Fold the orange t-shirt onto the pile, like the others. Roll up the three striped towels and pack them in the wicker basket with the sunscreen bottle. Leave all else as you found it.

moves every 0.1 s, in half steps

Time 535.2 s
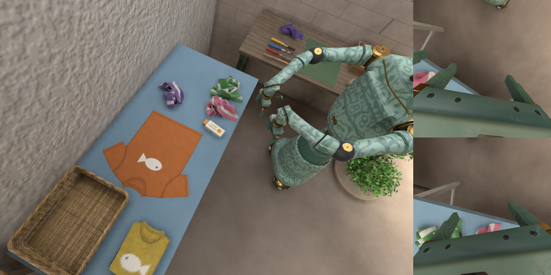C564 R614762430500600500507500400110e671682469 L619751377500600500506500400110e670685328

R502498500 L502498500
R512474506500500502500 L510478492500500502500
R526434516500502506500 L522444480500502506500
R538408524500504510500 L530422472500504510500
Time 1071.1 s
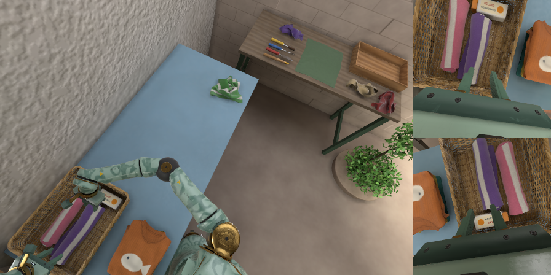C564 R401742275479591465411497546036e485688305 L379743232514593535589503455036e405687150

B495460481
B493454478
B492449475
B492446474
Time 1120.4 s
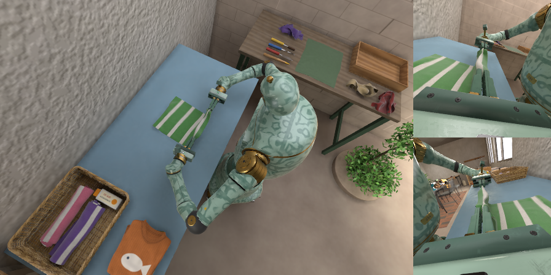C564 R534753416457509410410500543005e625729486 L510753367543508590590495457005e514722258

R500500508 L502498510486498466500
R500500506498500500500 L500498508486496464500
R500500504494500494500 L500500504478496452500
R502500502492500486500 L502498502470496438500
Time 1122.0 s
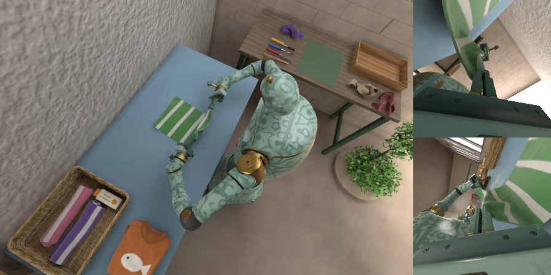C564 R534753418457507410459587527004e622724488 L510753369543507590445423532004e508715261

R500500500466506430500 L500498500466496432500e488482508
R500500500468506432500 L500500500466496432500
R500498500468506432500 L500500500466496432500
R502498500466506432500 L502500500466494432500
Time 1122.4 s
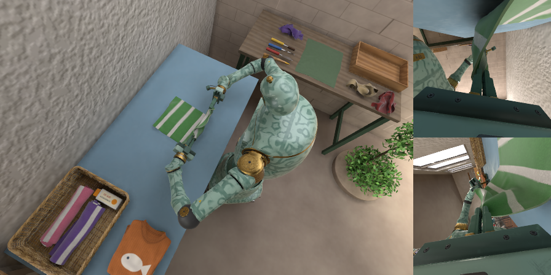C564 R533753418456507410510599503004e621721489 L510753369543507590415471544004e506711262

R502500500466506430500e490482506 L502498500466494432500
R500500500466506430500 L502498498466496432500
R500498500468506432500 L500500498466496432500
R502500500468504432500 L500500500466494432500
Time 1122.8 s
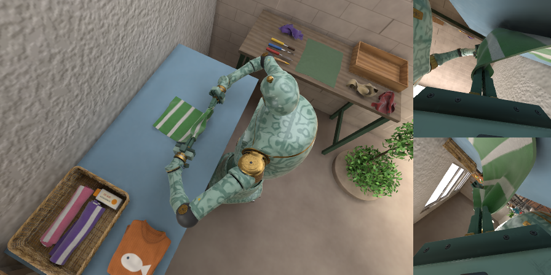C564 R533753418456507410559578478004e619718491 L510753369544508590413529540004e504709263

R502500500466504430500 L500498500466494432500
R500498500466506430500 L502500500468494432500e488482512
R500498500466506432500 L500500500468494432500
R502500500468504436500 L500498500468496436500
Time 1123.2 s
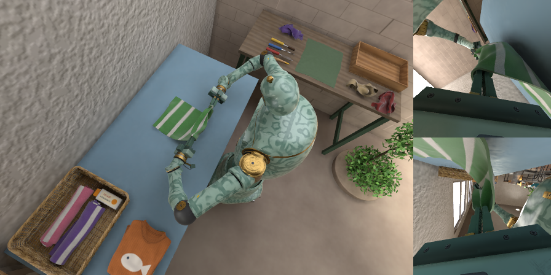C564 R533753418456507410585536461004e618716491 L510753369543507590436572525004e502705265

R502500498482502460500 L500498500480498460500
hold
R500498500498500498500 L502500498
hold
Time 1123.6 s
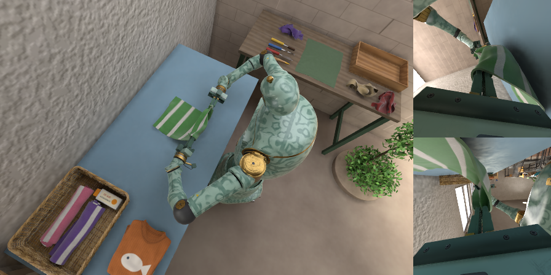C564 R533753418457507410589517458004e617715492 L510753369544507590450585518004e502704266

hold
hold
R500498496492502486500 L500498500494500488500
R498498494486502472500e490492502 L500498500490498474500
R498498494482502468500 L502498500488498470500
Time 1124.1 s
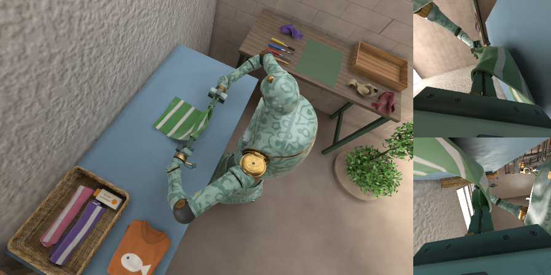C564 R533753417457507410590506457004e616714492 L510753369544506590458590514004e501704267

R498500494480502466500 L502498500486498468500
R500500496476504452500 L500498500480496454500e500500500
R500498498470504438500 L500498500472496440500e502504498
R500498500468504432500 L500500498466496434500
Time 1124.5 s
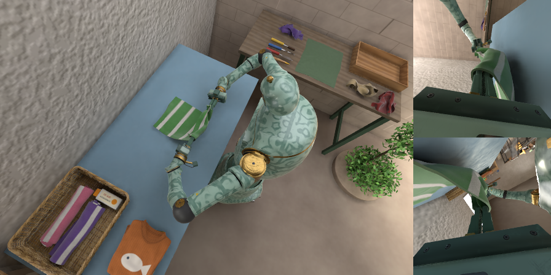C564 R533753417457505410584465457004e614712492 L510753369544505590492600498004e501704267

R500500500466504432500 L500500500466496432500e500502500
R502498500466504432500 L502498500468496432500
R502498500466504432500 L502500498466496430500
R502498498466504432500e482480502 L500498500466496430500
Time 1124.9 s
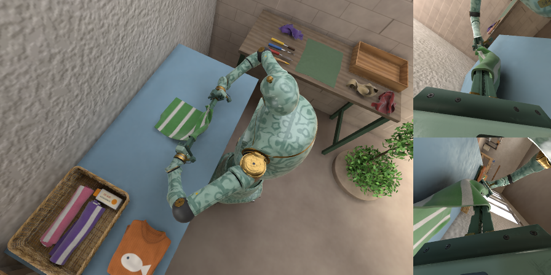C564 R533753417457505410551419471004e611709493 L510753369544505590543586474003e500702268

R500500500468504436500 L500498500468496436500
R500500500482502460500 L500500500480498462500
R502500500494500486500
hold
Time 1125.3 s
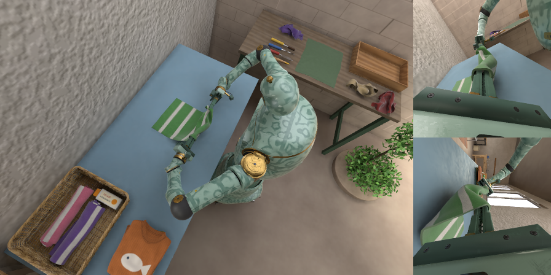C564 R533753417457506410522404483004e609707493 L510753369544505590567564464003e499700270

hold
hold
R500500498494500488500 L502502498500500498500
R500504500490502476500 L500504500498500496500
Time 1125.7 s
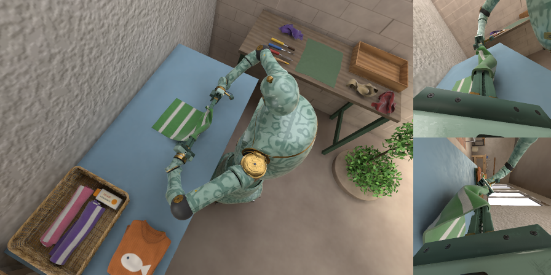C564 R533753417457506410516402486004e608706493 L510754369544505590568564463003e499700270

R500504500488502472500 L500504500496500498500
R500504500488502472500 L500504500496500498500
R500506500488502472500 L500504500
R500506500488502470500 L500506500496500498500
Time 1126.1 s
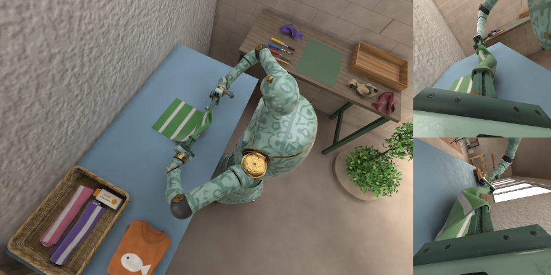C564 R533755417457507410494400495004e607705493 L510755369544507590569562462003e499700270

R500504500488502472500 L502506500496500498500
R502504500490502472500 L502504500498500498500
R502504500488504472500 L500504498496500498500
R500508500490504472500e502502500 L500506498496498498500
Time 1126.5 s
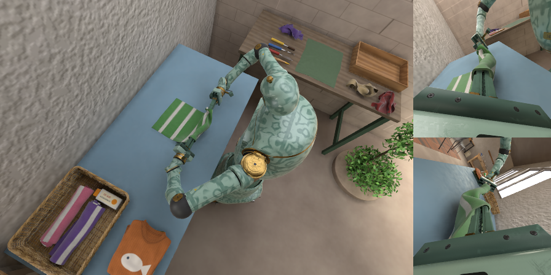C564 R533756417457508410473404504004e605704493 L509756369544509590570559460003e498700271

R500518500494502472500 L500516500492498498500
R500528502498504472500 L500528500488500500500
R500530502502504472500 L498532500486500502500
R500532502502504472500 L498532500486500502500
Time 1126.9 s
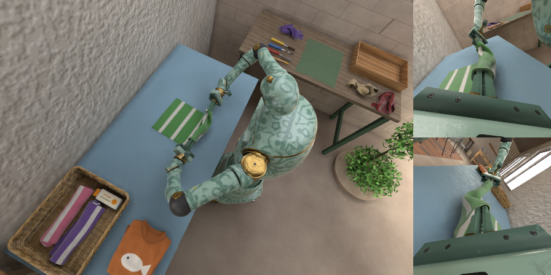C564 R533761417457516411456411506004e603704492 L509761369543515589570556456003e497700273

R500532500502504472500 L500532500486498504500
R500532500504504474500 L500532498484498504500
R502534500506504476500 L500532498482498504500
R502534500510506478500 L500534498482498504500
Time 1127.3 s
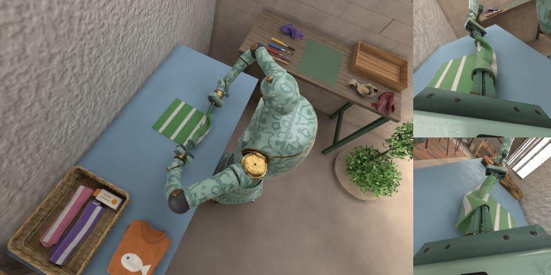C564 R533770417458528414437422505004e599702491 L509770369541528587570552450003e496699275

R502536500512506478500 L502536498482500504500
R504536500512504478500 L502536498480500506500
R502534502512504478500 L502536498480498506500
R502532500512504480500 L500532498482498504500
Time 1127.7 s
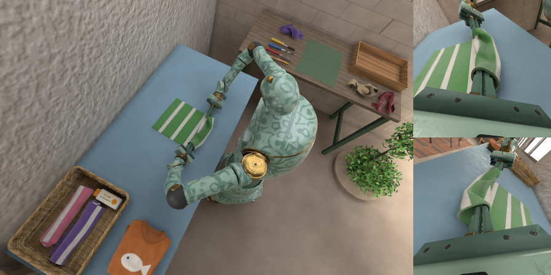C564 R533778417461542418426433501004e594700490 L509778369539542582568546443003e494698279

R502520500508504488500 L500520498488498502500
R502506500
hold
hold
hold
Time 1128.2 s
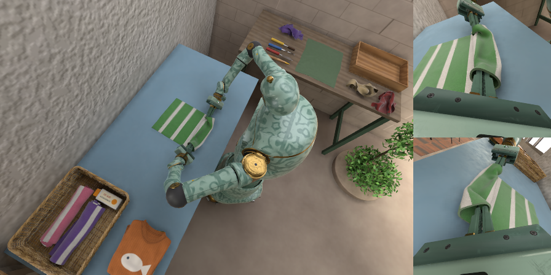C564 R533779417461545420423436501004e593699490 L509779369539545581568545442003e494698280

R500500500500500500510
R502500500500500500506
hold
R500498500500500500497
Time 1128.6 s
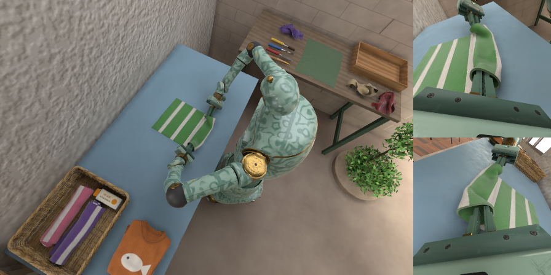C564 R533779417461545420423436501006e593700490 L509779369539545581568545442003e494698280

R500498500
R504494508502498504504
R510490516504494508500
R512488520504494510500
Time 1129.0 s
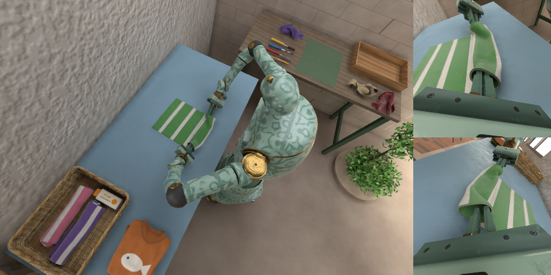C564 R534778420461545420426433498010e594698490 L509779369539545581568545442003e494698280

R510488520504494510500
R512488520504494508500
R510486520504494510500
R506474514504494510500
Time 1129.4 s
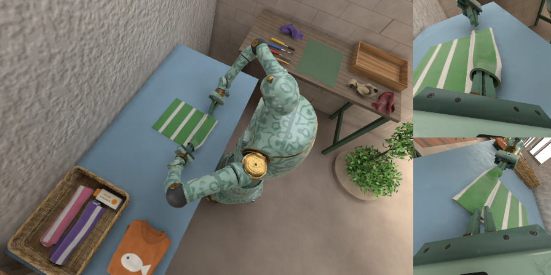C564 R536775424461545419432427492010e598695492 L509780369539545581568545442003e494698280

R504462508502496510500
R504458506500496512500
R504458506500494512500
R504458506500494512500
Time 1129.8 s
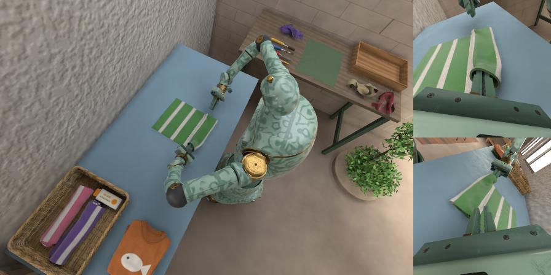C564 R537766426461542418439422489010e603690493 L509779369539545581568545442003e494698280

R504462506502492516505
R502476502516480538500e532510506
R500490498528470562505e538538506
R500498500534464572500e542544506
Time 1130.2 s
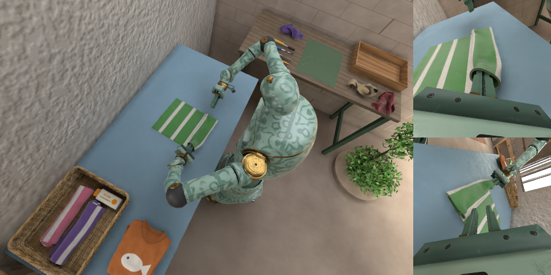C564 R538761426461540417465410473019e610692494 L509780369539545581568545442003e494698280

R500500502536464572505
R500500502536464572500
R500498500536464574504
R502500500534464574500
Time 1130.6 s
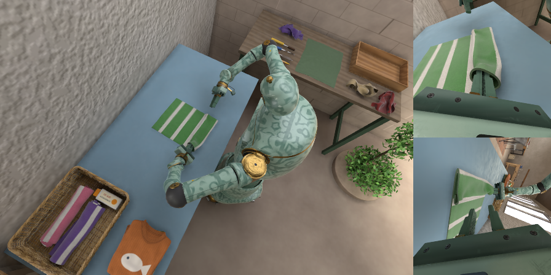C564 R537761427461541418535424445029e615698495 L509779369539545581568545442003e494698280

R502500500534464572505
R500500500536464572500
R500498498536464572505
R502498500536464574500
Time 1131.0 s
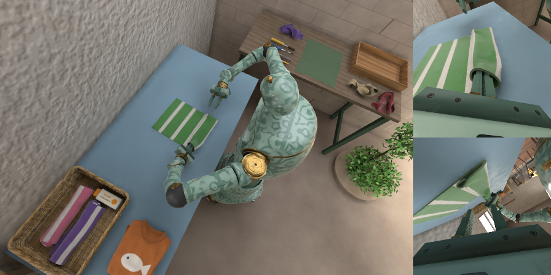C564 R537761427461541418581473448039e618702494 L509779369539545581568545442003e494698280

R502500500534464574505
R500500500534464572500
R500500500536464572505
R500500500536464574500
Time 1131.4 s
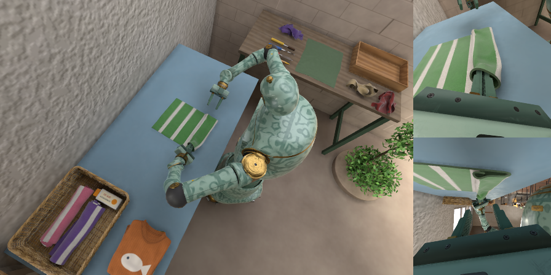C564 R538762427461541418591526469049e620705494 L509780369539545581568545442003e494698280

R500498500536462576504
R500498500536462578500
R502500498536464576505
R502500500538464576500
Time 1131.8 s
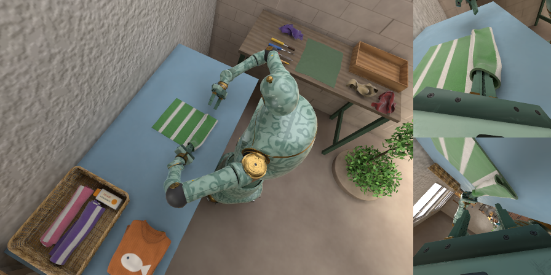C564 R538762427460541418557581513058e622709493 L509779369539545581568545442003e494698280

R500498500538462576505e504504498
R500500500536462576500
R500500500536462576505
R502500498536462576500
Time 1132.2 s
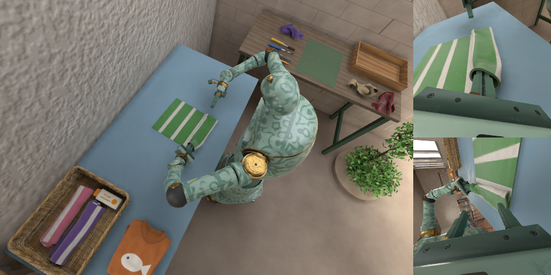C564 R537762427460541418495589546068e623711493 L509780369539545581568545442003e494698281

R502498498536462576505
R500498500538462578500
R500500500538462578504
R502500500536462576500
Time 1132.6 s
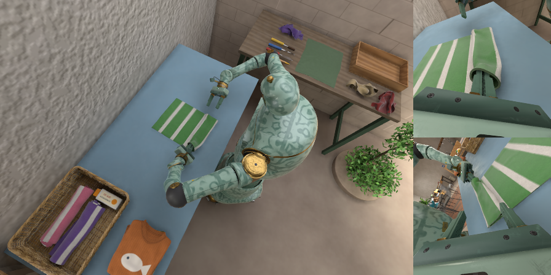C564 R538762427460540418436552557077e625713492 L509779369539545581568545442003e494698281

R500502498534464570500e500506500
R498514488528472552500
R496528478522482530500
R498534474520486520500
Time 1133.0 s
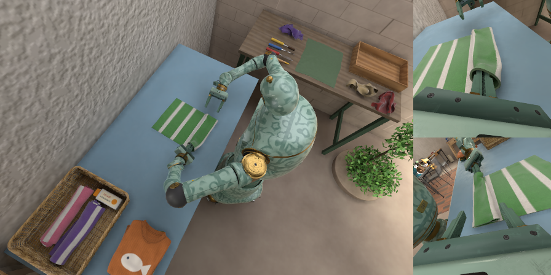C564 R537766424461544419414514549077e623716491 L509779369539545581568545442003e494698280

R498534476520488518500
R498534476520488518500 L502500500
R498532478518488516500
R498520486510492510500
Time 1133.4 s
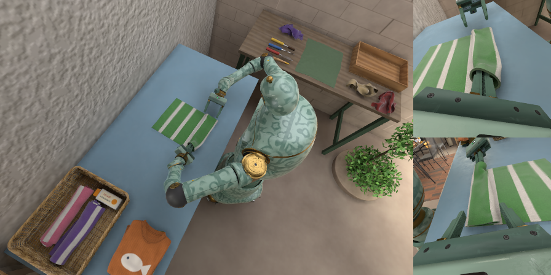C564 R536773419463549422409497541077e619719490 L509779369539545581568545442003e494698280

R500506496504498504500
hold
hold
R502508496498506498514
